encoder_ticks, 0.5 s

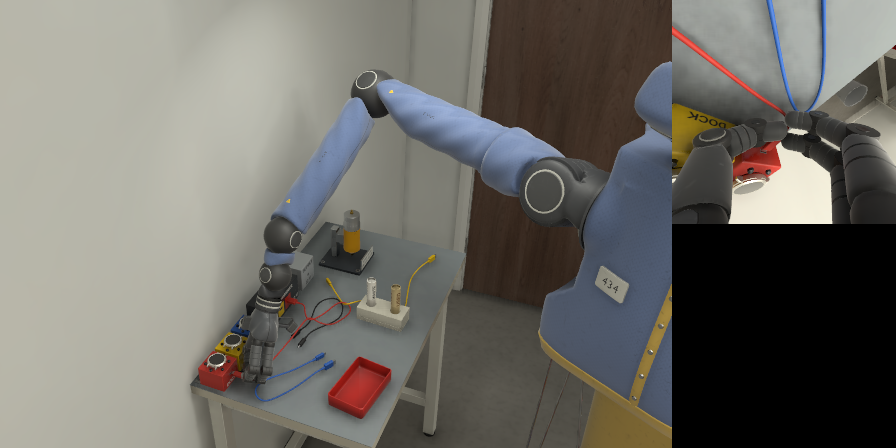R joints 22 96 -55 111 -28 -3 33, 585 -659 30, 45 16 -88, 28 91 31, 0, tips 0 -8 158, 15 10 159, -15 8 160. Torso joints 746. Base. Camera 1133 431 1243, -50 -67 -54, -79 61 -2
2296,3141,1419,3311,1726,2008,2428,0,0,-8,158,15,10,159,-15,8,160,746,0,0,2048

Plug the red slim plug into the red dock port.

2296,3141,1420,3309,1724,2014,2423,0,0,-6,157,15,10,159,-15,5,159,746,0,0,2048
